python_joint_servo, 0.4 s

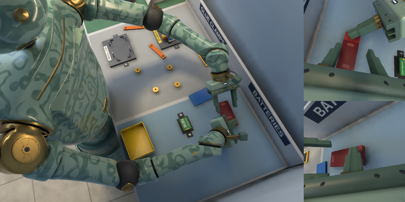R joints 45 6 -34 61 -141 51 -18, 650 -12 883, 54 62 -58, 47 -79 -40, 0. L joints 62 20 -62 64 -114 60 -56, 619 39 912, 28 -64 -71, -92 -40 0, 60. Torso joints 361. Base. Camera 421 -318 1753, -11 40 -91, 99 9 -8
right.servo_j([0.790, 0.099, -0.594, 1.064, -2.463, 0.887, -0.318])
right.gripper.move(0.000)
left.servo_j([1.086, 0.351, -1.080, 1.119, -1.991, 1.049, -0.976])
left.gripper.move(0.060)
torso.move(0.361)
base.move(0.000, 0.000, 0.000)

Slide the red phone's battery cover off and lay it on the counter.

right.servo_j([0.766, 0.121, -0.599, 1.114, -2.479, 0.902, -0.296])
left.servo_j([1.086, 0.350, -1.080, 1.120, -1.992, 1.049, -0.974])
